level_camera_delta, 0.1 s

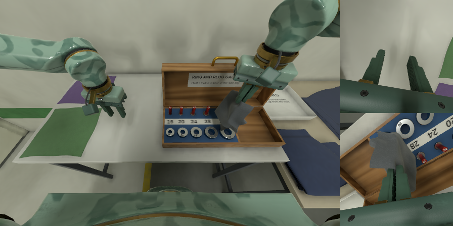R 222 261 240, 0 100 -1, -94 0 35, 3. L -201 351 248, -1 100 0, -99 -1 12, 38. Base. Head 0 54. Camera 479, 0 81 58, 100 0 0

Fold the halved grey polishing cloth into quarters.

R502507500500517500502 L500500500 B500500500 E500500
